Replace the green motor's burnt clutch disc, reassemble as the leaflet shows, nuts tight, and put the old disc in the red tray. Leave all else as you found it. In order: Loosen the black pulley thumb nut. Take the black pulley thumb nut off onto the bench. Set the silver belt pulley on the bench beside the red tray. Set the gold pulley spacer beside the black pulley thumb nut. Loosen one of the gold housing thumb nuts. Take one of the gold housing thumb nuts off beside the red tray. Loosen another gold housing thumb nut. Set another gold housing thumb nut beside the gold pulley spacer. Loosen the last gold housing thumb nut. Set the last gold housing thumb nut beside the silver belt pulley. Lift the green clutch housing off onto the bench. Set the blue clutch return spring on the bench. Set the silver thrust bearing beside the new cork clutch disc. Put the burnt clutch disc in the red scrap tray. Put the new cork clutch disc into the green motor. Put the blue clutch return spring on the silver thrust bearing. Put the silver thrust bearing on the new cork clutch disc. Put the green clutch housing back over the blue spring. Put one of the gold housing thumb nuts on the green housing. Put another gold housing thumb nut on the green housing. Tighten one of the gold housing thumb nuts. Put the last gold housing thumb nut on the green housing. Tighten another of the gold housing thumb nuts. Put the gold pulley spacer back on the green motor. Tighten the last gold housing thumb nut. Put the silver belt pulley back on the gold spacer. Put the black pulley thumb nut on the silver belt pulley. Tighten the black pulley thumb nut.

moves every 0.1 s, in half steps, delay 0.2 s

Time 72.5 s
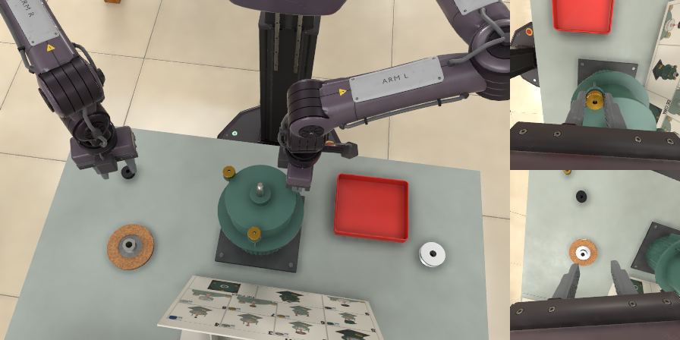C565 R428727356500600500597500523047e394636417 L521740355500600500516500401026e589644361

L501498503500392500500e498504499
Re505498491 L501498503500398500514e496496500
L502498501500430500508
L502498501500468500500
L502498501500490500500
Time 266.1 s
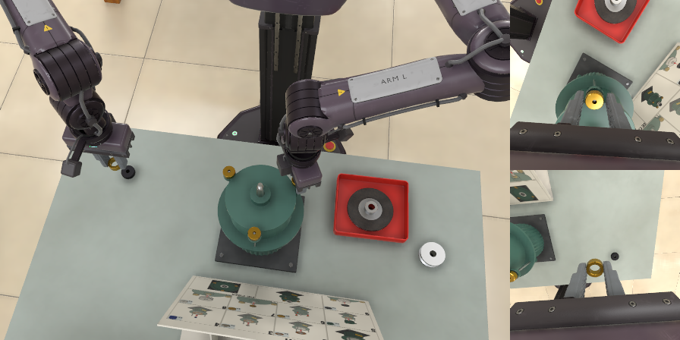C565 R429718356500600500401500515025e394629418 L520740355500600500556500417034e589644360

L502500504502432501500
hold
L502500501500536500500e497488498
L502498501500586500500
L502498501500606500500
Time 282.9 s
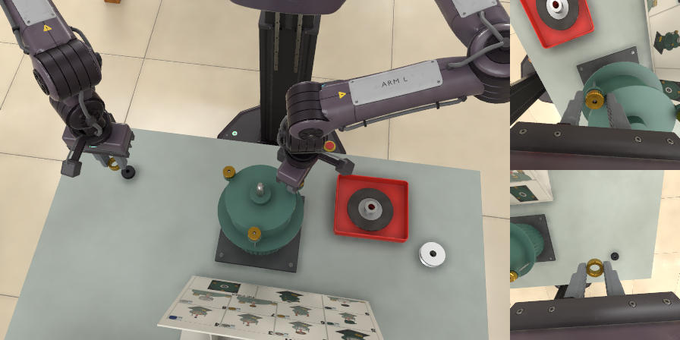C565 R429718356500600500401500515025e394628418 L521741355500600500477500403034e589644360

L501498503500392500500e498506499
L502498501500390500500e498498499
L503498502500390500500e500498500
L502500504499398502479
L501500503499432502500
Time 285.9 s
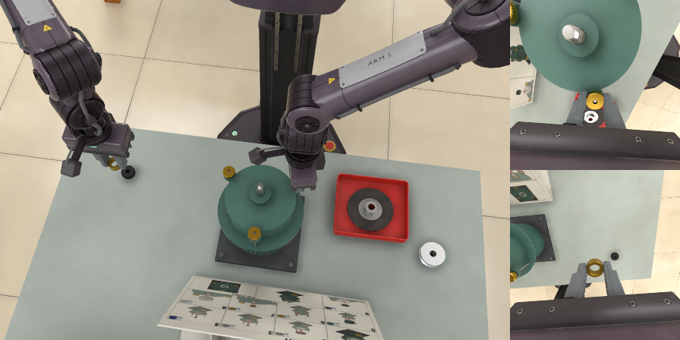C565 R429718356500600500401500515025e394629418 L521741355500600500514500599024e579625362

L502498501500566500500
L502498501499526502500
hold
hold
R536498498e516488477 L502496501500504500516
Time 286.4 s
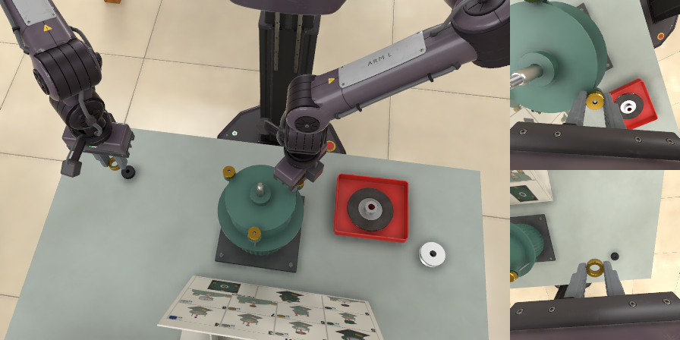C565 R429718356500600500401500515025e394629418 L521741355500600500567500575025e579625362

R573498494e533476456
R596498491 L502494501
R603498491 L504490500
R605498492 L510466499499500502500
R607498491 L520448498500494500540
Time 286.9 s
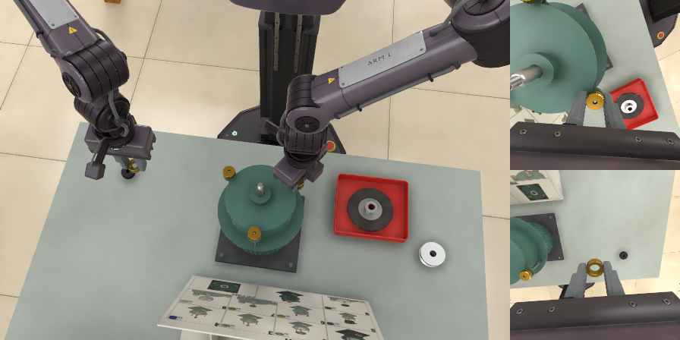C565 R444718354499600500401499515025e402625407 L521741355500600500567500574026e579625362

R609498492 L547480491500484500540
R607498491e571496442 L576524482500474500528e569536506
R608500489e580484447 L590548477500468500500e585566506
R607500488e586480453 L591552475500466500500e581566513
R606498490e587492458 L589550476500466500500e575566519
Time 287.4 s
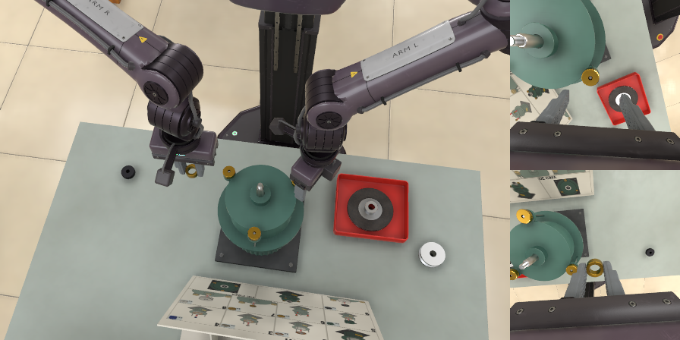C565 R473718351500600500401500515025e421624392 L532738351500600500555500583083e595628365

R600500492e582506463 L588546477500466500500e573568529
R578514497e569516469 L587546479500466500500e561552531
R552528498 L585546478498468499500e550544529
R524522498 L581546476498468499500e540542530
L583548477500468500500
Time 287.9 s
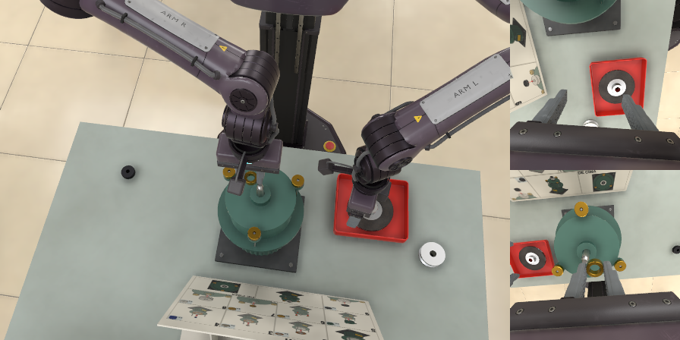C565 R500722347499600500401499515025e441624382 L560754343500600500523500597083e615644373

L583546477500466500500
L584544475498466499500
L586546476498468499500
L586548476500468500500
L584548475500468500500
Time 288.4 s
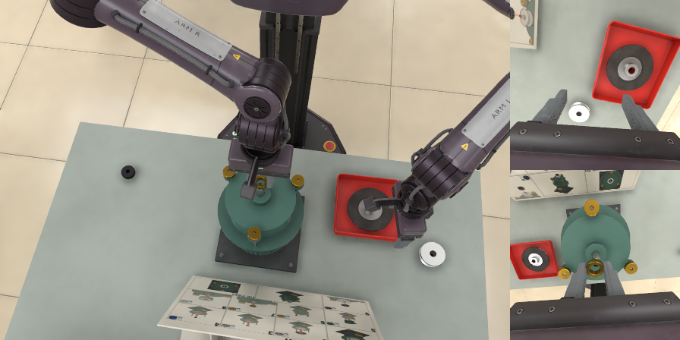C565 R501723347500600500401500515025e441626382 L583767335500600500491500600083e622651379

L580546478498468499500
L567544481498472499500
L549542487500480500500
L525524494498490499500
hold
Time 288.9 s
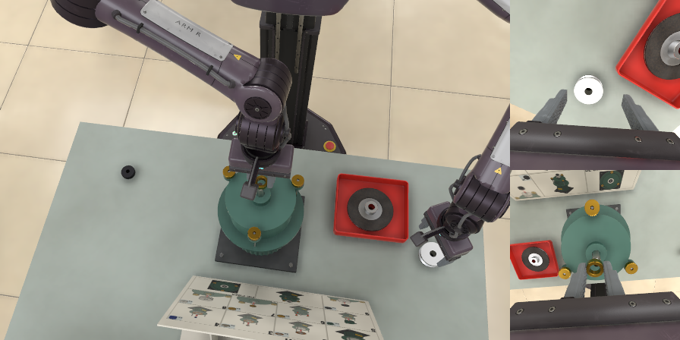C565 R501723347500600500401500515025e441626382 L603780329500600500466500594083e622658380

L498496503
L500496504500500500500
hold
L499498502
hold
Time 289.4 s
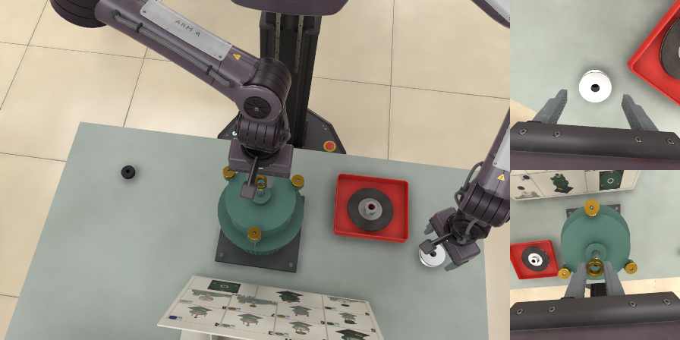C565 R501723347500600500401500515025e441626382 L605782329500600500464500593083e622659380

hold
R495500504 L496498502
L494498503
R495498504
hold
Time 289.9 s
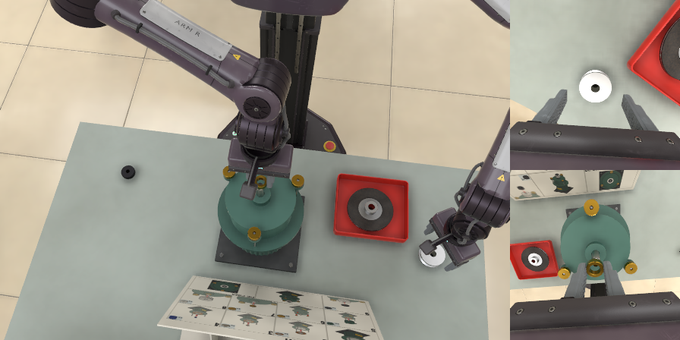C565 R501723347500600500401500515025e441626382 L604782329500600500464500593083e621659380

hold
R498508503 L499522502
R498520503 L499546502
R499528502 L498552503
R499530502 L497546501500500500462
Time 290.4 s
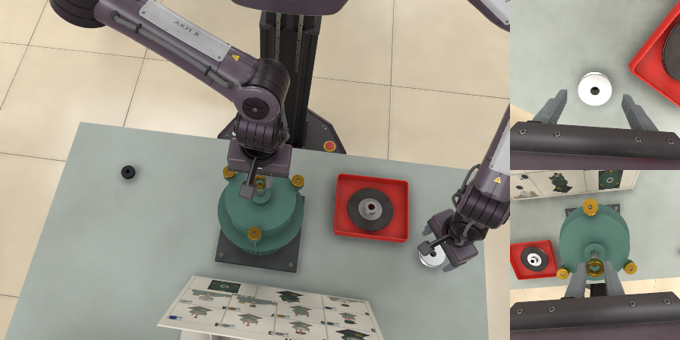C565 R501725348500600500401500515025e441627382 L604787329500600500464500593083e619662378

R498536503 L499528502
R496540502 L498508503
R498534503
R498522503
R498510503
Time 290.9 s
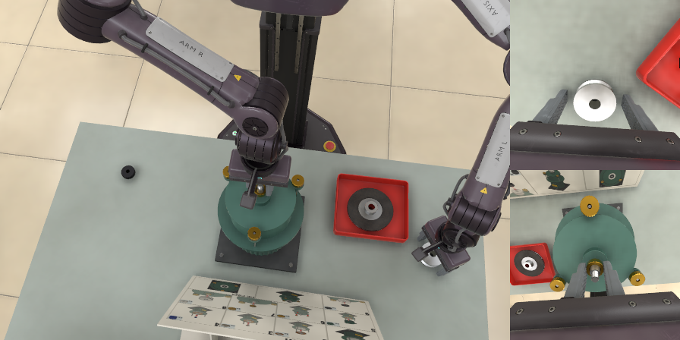C565 R501735347500600500401500515025e442633380 L604794329500600500464500593067e616667377

L499498502
hold
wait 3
R498500503500500500515 L494462503
R498498503 L485426505498496499500
L460414509500488500500
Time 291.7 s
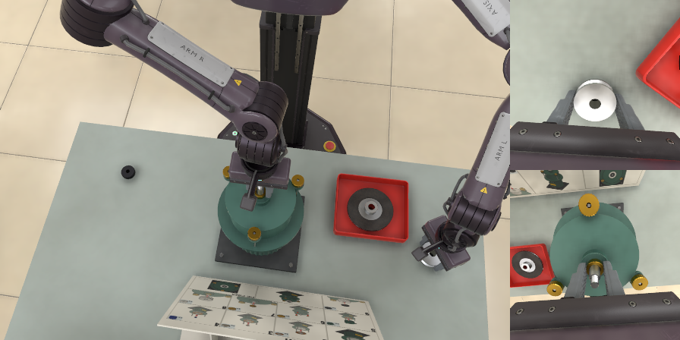C565 R501736347500600500401500515025e442633380 L603791329500600500464500593057e617665377

R498492503 L434420514500480500500e512460503
R499462502 L417424514500476500500
R495432501 L415428515500474500500
R478422510500494500500 L414430517500474500500
R459430522500484500519e460454525 L415432518502474501500
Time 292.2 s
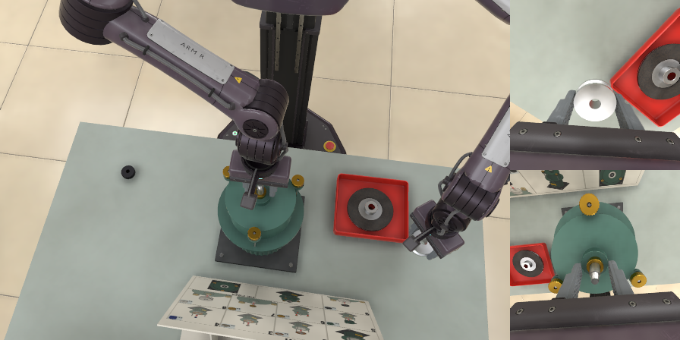C565 R501731347500600500401500515040e441629381 L589772331500600499449501586057e622654379

R432462532500474500500e442464531 L413432518502474501500
R412496539500468500500e430482536 L411430517500474500500
R409522540500466500500 L414430517501476498500
R415538538500464500500 L415432515500476500500
R420552537500464500500 L415434515500474500500
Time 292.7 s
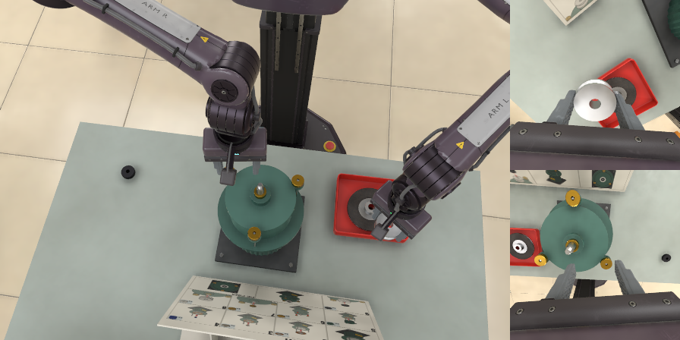C565 R485721354500600499400500494059e424622390 L565753336500600499430500571057e617650375

R423560536502464501500 L415432518500474500500e450468463
R425564537500464500500 L415432518502474501500e438446464
R423564536500464500500e444548537 L414432517502474501500e431430464
R423562536500464500500e437568544 L415430518500474500500e426426473
R424562534500464500500e437572551 L411430517500474500500e422422479
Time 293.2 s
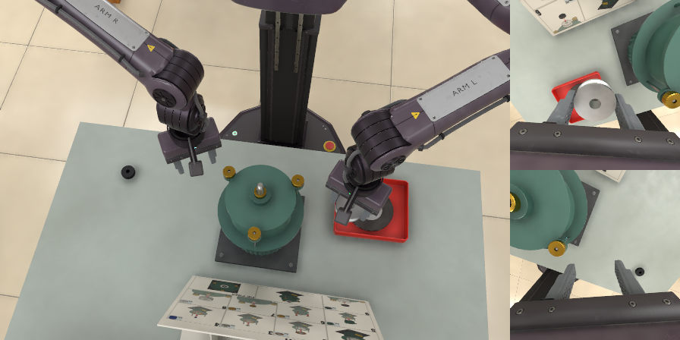C565 R463737364500600500408500460059e408630400 L542735340500600500414500552057e604639366

R423564536500464500500e446570556 L410442519500474500500e417442484
R423562536500464500500e453558560 L407450517500472500500e416464485
R424562534499464502500e464546558 L403468519500472500500e405472488
R427562534499464502500e470538554 L403488519500474500500e404486490
R427562534500464500500e476532553 L419512515499480502500e420510490
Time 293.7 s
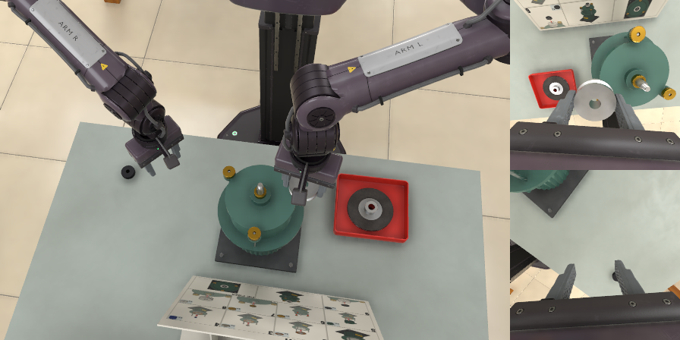C565 R441754374500600500427500431059e393646416 L516719344500600500404500528057e581623362

R427564534500462500500e481532549 L445528511499486502500
R427562534500464500500e484524544 L474520505
R431560534500466500500e491520532 L496506502
R444556528497470501500e496518519
R457552521497476501500e500524512
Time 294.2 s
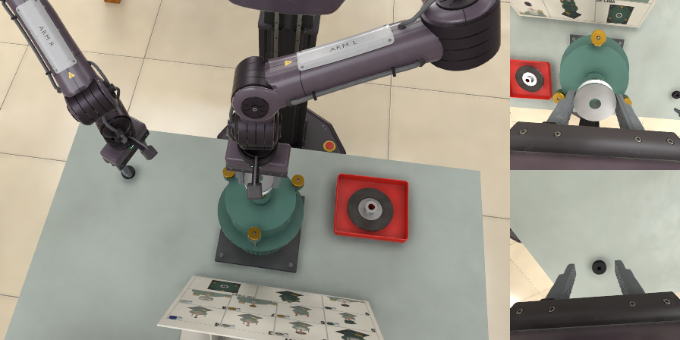C565 R420773383500600501455501411059e388654429 L500723347500600500401501515057e568626361

R476532514e501520505
Re502506497
R502498501500500500500
hold
hold
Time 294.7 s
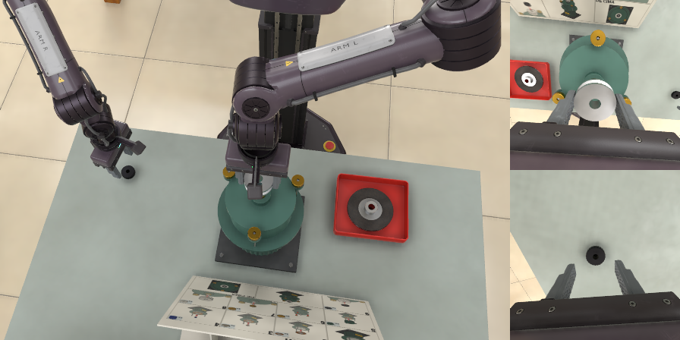C565 R412782386500600500468500405059e388657431 L500723347500600500401500515057e568626361

hold
R504498500 L503498502
R505496499 L506498501
R504496500
hold
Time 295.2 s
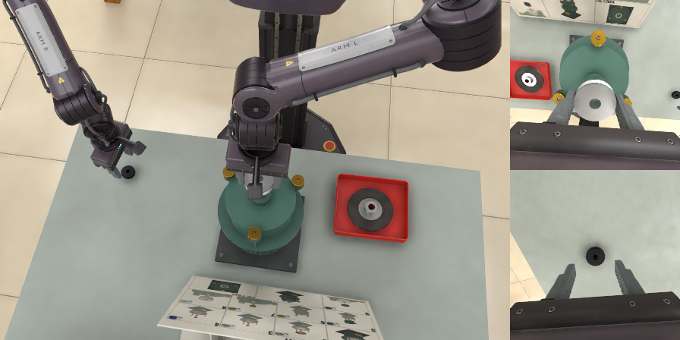C565 R413782386500600500468500405059e388657431 L500723347500600499401500515057e569626361

hold
R503502502 L502500504
R503524502 L502510504
R502546501 L503522502
R502552501 L504532500
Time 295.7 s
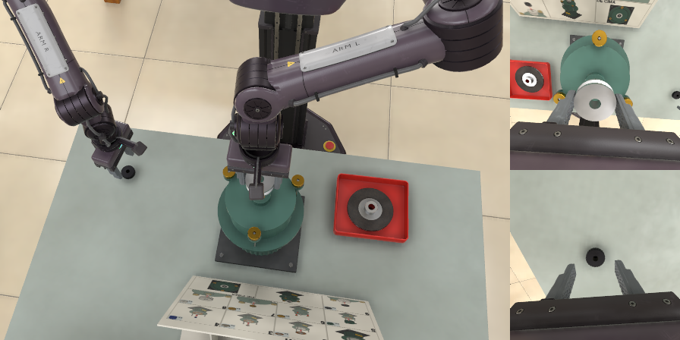C565 R413784386500600500468500405059e389658430 L501724347500600499401500515057e569627361

R502546501500500500462 L503536499
R502528504 L501532503
R502510504 L503526502
L503514502
hold
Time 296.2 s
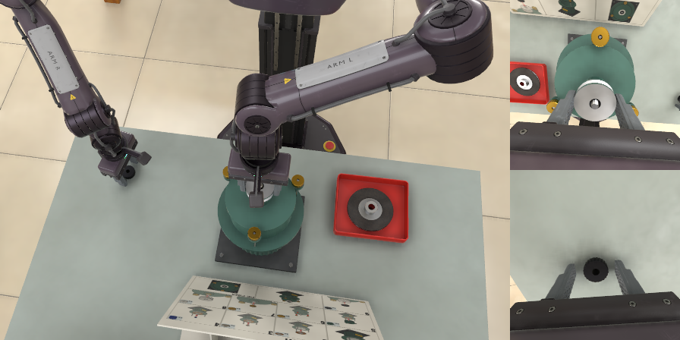C565 R413794386500600500468500405048e391663425 L501733347500600500401500515057e567632360

hold
hold
hold
R504462500500498500500 L503498502500500500515
R512428495500494500500 L503496502
R536416486499484502500
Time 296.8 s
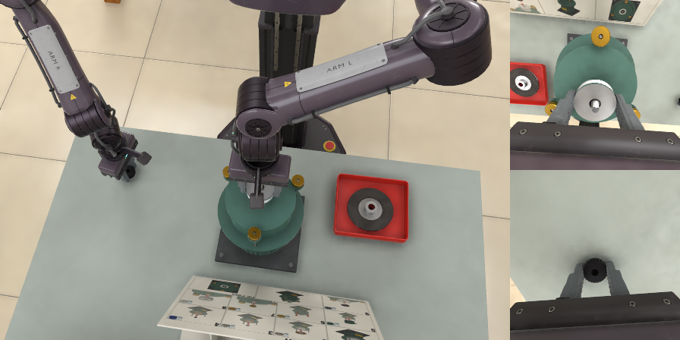C565 R413791386500600500468500405033e391662426 L501733347500600500401500515057e567632360

R559420479500472500500 L503492502
R570424472502466501500 L503464502
R574430469502464501500 L507436500
R574432469500464500500 L532434500
R575432472500464500500 L560448500e554466511
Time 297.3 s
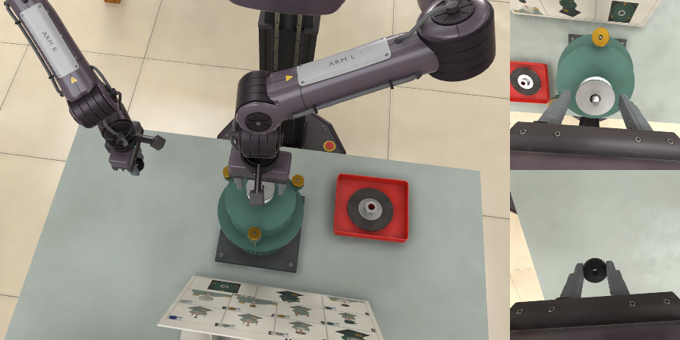C565 R428770379500600500493500400033e390654424 L501726347500600499401500515072e569628360

R576430470500464500500 L585470497e574476513
R575430472500464500500 L601488494502500501497e583490516
R576432470500464500500 L605496495
R574432469500464500500 L605496495
R573432471500464500500 L604496494
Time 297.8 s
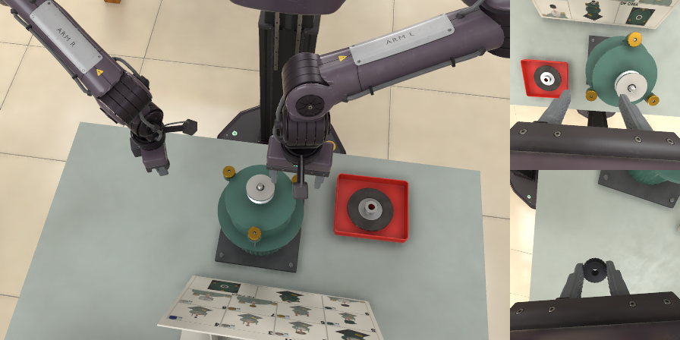C565 R448751371500600500528500404033e396648411 L524718345499600500401499515072e591623365

R572432473500464500500e547464444 L604498496
R572432473500464500500e557444443 L604496496
R573432471500464500500e564428447 L604496496
R573432471500464500500e566432455 L603496495
R573432471500464500500e572436461 L601496494
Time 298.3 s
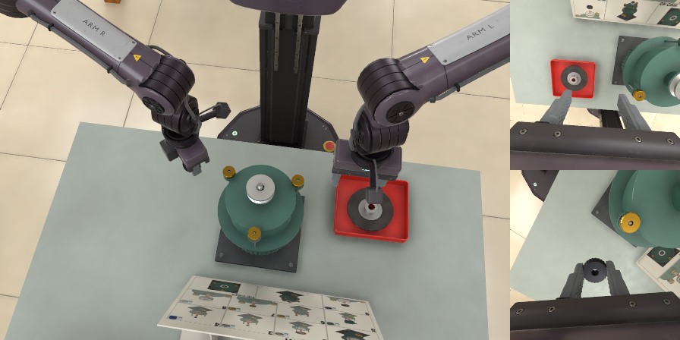C565 R470731361500600500562500422033e409635397 L555718343499600500401499515069e615624376

R576440470500464500500e576442466 L588496496
R577452468500464500500e578458467 L569496497
R580470466500466500500e580478466 L538498499
R584488464501466498500
R568512471500472500500 L498498503
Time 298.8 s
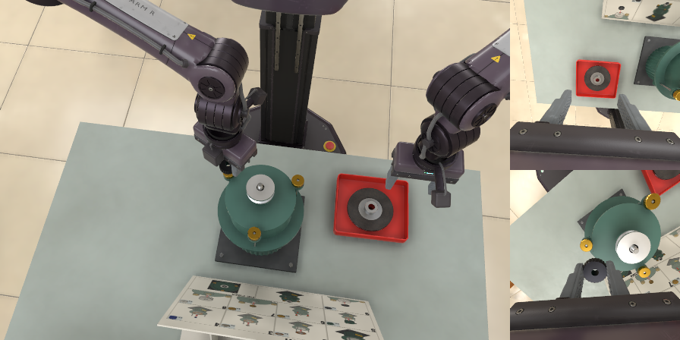C565 R490719353499600500583501444033e430622387 L574717341499600500401499515069e627627388

R546528481498480499500
R523522493
R504506500498498499500
hold
hold
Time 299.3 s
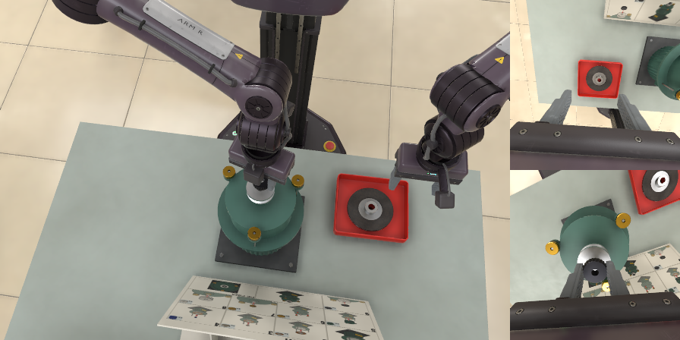C565 R501723347500600500591500458033e442624382 L574717341500600500401500515069e627627388

hold
L499500502
L497500501
R495498504 L495500501
hold
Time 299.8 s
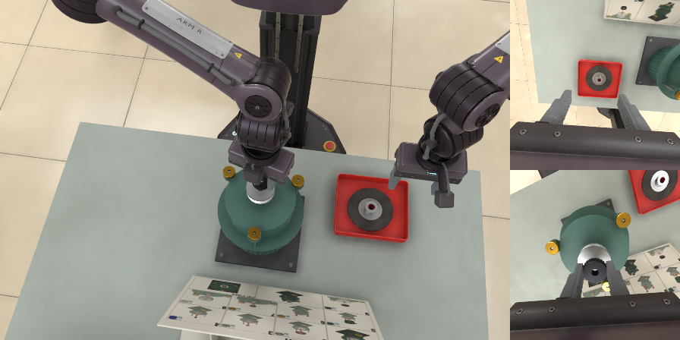C565 R501723347500600500591500458033e442624382 L574717341500600500401500515069e627627388

hold
hold
hold
R499502502
R498506503
R498508503
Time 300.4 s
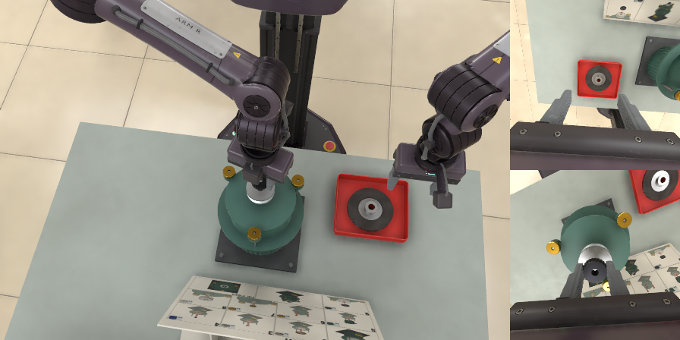C565 R501723347500600500591500458033e442624382 L573717341500600500401500515069e627627387

R498510503
R498512503
R500512504
R500506504
hold
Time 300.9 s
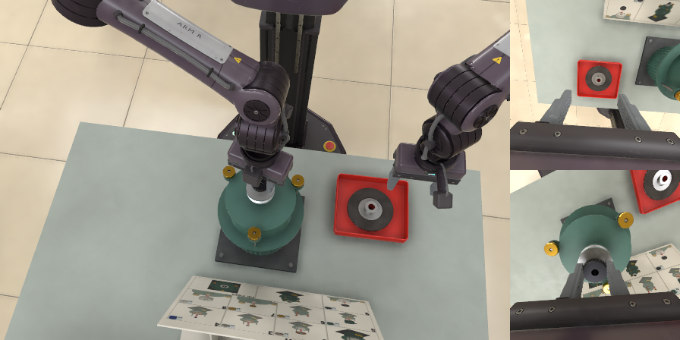C565 R501726347500600500591500458033e442626382 L573717341500600500401500515069e627627387

hold
R500502504500546500500
R500502504500592500500
R500502504500608500500
R499502506500610500500e498520496
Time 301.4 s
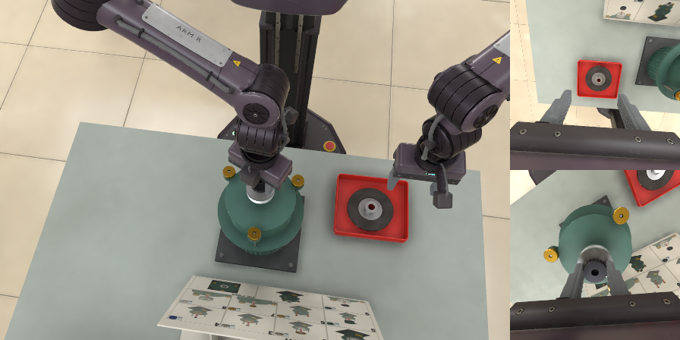C565 R501726347500600500572500430033e441628381 L573718341500600500401500515069e627628387

R499502506500612500500e501508498
R499502506500612500500e505500499
R499502506500610500500e504506498
R499502506500610500500e505500499
R499502506500610500500
